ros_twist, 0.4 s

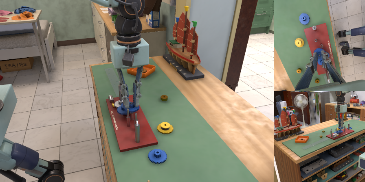R 501 -125 94, 0 0 -100, -100 0 0, 16. Base. Camera 378 -682 465, 21 83 -51, 97 -26 -2

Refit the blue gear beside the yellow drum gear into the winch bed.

twist: {linear: {x: 0.000, y: 0.000, z: -0.025}, angular: {x: 0.00, y: 0.00, z: 0.00}}
gripper: {position: 0.008}
cmd_vel: {linear: {x: 0.000, y: 0.000}, angular: {z: 0.000}}
